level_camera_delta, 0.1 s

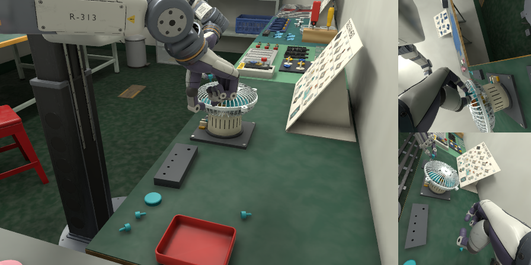R 19 269 586, 0 100 0, 75 0 66, 9, tips 18 30 107, 18 64 108, 7 44 74, -10 40 66, -21 39 59. L 29 312 927, 38 53 -76, 90 0 44, 2, tips 15 -35 124, 16 -59 125, 7 -44 67, -10 -42 59, -21 -40 53. Base. Camera 459, 0 48 88, 100 0 0

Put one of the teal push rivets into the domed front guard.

R500500500t500500500i500500500m500500500r500500500l500500500 L500493500500500500498t501496499i501504499m500500500r500499499l500500500 B500500500
